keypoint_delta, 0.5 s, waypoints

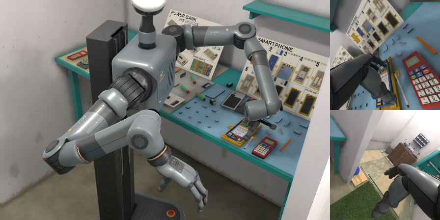R 60 772 711, 0 100 0, 95 0 -32, 96, tips 17 -13 122, 29 106 123, 6 107 125, -18 107 121. L 384 973 1265, -16 98 15, -44 7 -90, 58, tips 17 4 124, 28 -97 125, 6 -44 75, -13 -41 66. Base. Camera 1026, 1 57 82, 100 -2 0

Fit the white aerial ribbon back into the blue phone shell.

R500501499500499501500499501t500500500i500500500m500500500r500500500 L523518461470492518465483530t500500500i500500500m500500500r500500500 B500500500
